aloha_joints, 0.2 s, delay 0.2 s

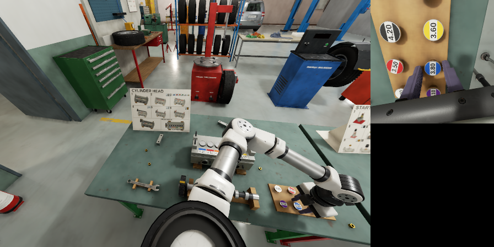R joints 17 88 103 97 94 78 144, 464 -469 834, 1 1 -100, -98 -21 -1, 36. Torso joints 682. Base. Camera 251 12 1478, 71 10 -69, 14 -99 0
[0.290, 1.528, 1.799, 1.689, 1.645, 1.357, 2.512, 0.33, 0.682, 0.000, 0.000, 0.000]

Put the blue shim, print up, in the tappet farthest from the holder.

[0.287, 1.533, 1.794, 1.693, 1.640, 1.362, 2.504, 0.00, 0.682, 0.000, 0.000, 0.000]
